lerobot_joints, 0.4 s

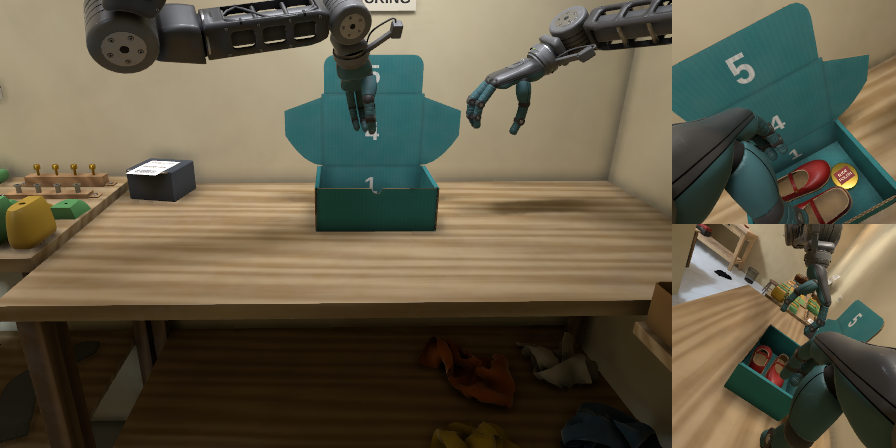R joints 6 56 -29 108 97 -63 -74, 374 -213 203, -1 18 -98, -2 98 18, 63, tips 15 8 124, 21 85 125, 4 85 125, -12 86 121. L joints 25 38 -69 126 9 -79 78, 356 40 206, -11 -18 -98, -99 3 11, 68, tips 15 -5 124, 21 -88 126, 4 -88 125, -13 -89 122. Torso joints 558. Base. Camera -640 119 397, 93 -1 -37, -1 -100 0
{"right_j1.pos": 5.5, "right_j2.pos": 56.4, "right_j3.pos": -29.2, "right_j4.pos": 108.1, "right_j5.pos": 96.7, "right_j6.pos": -62.9, "right_j7.pos": -74.0, "right_grip.pos": 65, "right_thumb_x.pos": 15.5, "right_thumb_y.pos": 7.7, "right_thumb_z.pos": 124.2, "right_index_x.pos": 21.3, "right_index_y.pos": 85.3, "right_index_z.pos": 125.3, "right_middle_x.pos": 3.7, "right_middle_y.pos": 85.3, "right_middle_z.pos": 125.1, "right_ring_x.pos": -12.5, "right_ring_y.pos": 85.8, "right_ring_z.pos": 121.3, "left_j1.pos": 24.7, "left_j2.pos": 38.3, "left_j3.pos": -69.0, "left_j4.pos": 126.4, "left_j5.pos": 9.4, "left_j6.pos": -79.3, "left_j7.pos": 77.7, "left_grip.pos": 71, "left_thumb_x.pos": 14.9, "left_thumb_y.pos": -4.8, "left_thumb_z.pos": 123.9, "left_index_x.pos": 21.2, "left_index_y.pos": -87.9, "left_index_z.pos": 125.6, "left_middle_x.pos": 4.1, "left_middle_y.pos": -88.4, "left_middle_z.pos": 125.2, "left_ring_x.pos": -12.6, "left_ring_y.pos": -89.1, "left_ring_z.pos": 121.7, "t1.pos": 557.5, "forward.pos": 0.0, "left.pos": 0.0, "turn_left.pos": 0.0}

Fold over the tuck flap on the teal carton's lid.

{"right_j1.pos": 5.5, "right_j2.pos": 56.4, "right_j3.pos": -29.2, "right_j4.pos": 108.1, "right_j5.pos": 96.6, "right_j6.pos": -62.9, "right_j7.pos": -74.0, "right_grip.pos": 65, "right_thumb_x.pos": 15.5, "right_thumb_y.pos": 7.6, "right_thumb_z.pos": 124.2, "right_index_x.pos": 21.3, "right_index_y.pos": 85.3, "right_index_z.pos": 125.3, "right_middle_x.pos": 3.7, "right_middle_y.pos": 84.7, "right_middle_z.pos": 125.2, "right_ring_x.pos": -13.0, "right_ring_y.pos": 85.9, "right_ring_z.pos": 122.1, "left_j1.pos": 26.5, "left_j2.pos": 39.0, "left_j3.pos": -69.9, "left_j4.pos": 138.0, "left_j5.pos": -0.6, "left_j6.pos": -90.0, "left_j7.pos": 79.5, "left_grip.pos": 71, "left_thumb_x.pos": 14.6, "left_thumb_y.pos": -4.1, "left_thumb_z.pos": 123.7, "left_index_x.pos": 21.2, "left_index_y.pos": -87.9, "left_index_z.pos": 125.7, "left_middle_x.pos": 4.0, "left_middle_y.pos": -89.0, "left_middle_z.pos": 125.2, "left_ring_x.pos": -12.6, "left_ring_y.pos": -89.3, "left_ring_z.pos": 121.6, "t1.pos": 558.0, "forward.pos": 0.0, "left.pos": 0.0, "turn_left.pos": 0.0}
